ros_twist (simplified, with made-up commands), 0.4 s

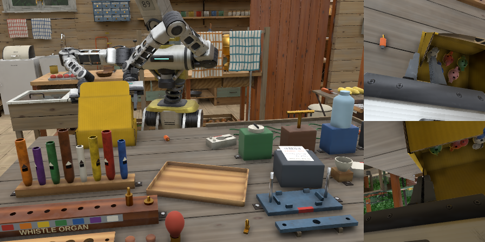R 453 -260 120, 76 26 -60, -33 95 0, 3. L 387 -63 135, 67 23 -71, 34 -94 2, 22. Base. Camera 1571 429 469, -93 -21 -30, -22 98 -2

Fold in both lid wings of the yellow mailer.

right_twist: {linear: {x: 0.000, y: 0.000, z: 0.000}, angular: {x: 0.00, y: 0.00, z: 0.00}}
right_gripper: {position: 0.005}
left_twist: {linear: {x: -0.022, y: -0.007, z: 0.024}, angular: {x: 0.01, y: 0.01, z: -0.01}}
left_gripper: {position: 0.022}
cmd_vel: {linear: {x: 0.000, y: 0.000}, angular: {z: 0.000}}
